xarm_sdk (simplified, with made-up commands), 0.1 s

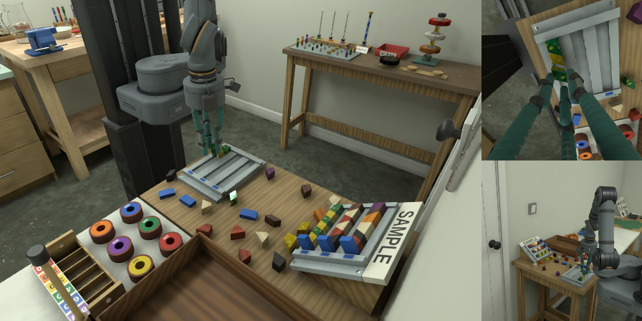R 312 -48 64, 2 0 -100, 90 44 2, 26. Base. Camera 829 -522 531, -52 61 -59, 76 64 -1
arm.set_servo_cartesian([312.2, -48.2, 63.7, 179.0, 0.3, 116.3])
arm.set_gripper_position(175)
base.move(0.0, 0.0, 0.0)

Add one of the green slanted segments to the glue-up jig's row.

arm.set_servo_cartesian([312.0, -48.1, 61.2, 179.0, 0.3, 116.0])
arm.set_gripper_position(144)
base.move(0.0, -0.1, 0.0)
